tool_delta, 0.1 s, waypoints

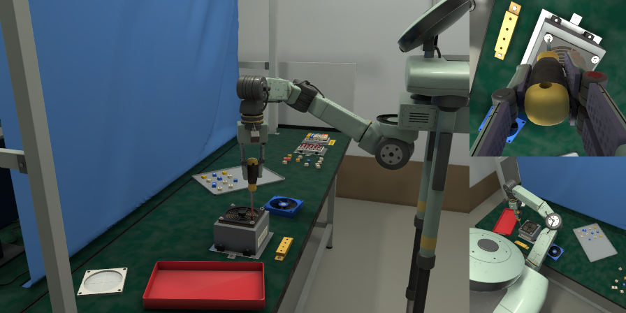R 43 442 1195, 0 100 0, -100 0 -6, 30. Base. Camera 712, -1 31 95, 100 2 0

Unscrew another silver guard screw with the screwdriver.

R500500500500500586491 B500500500
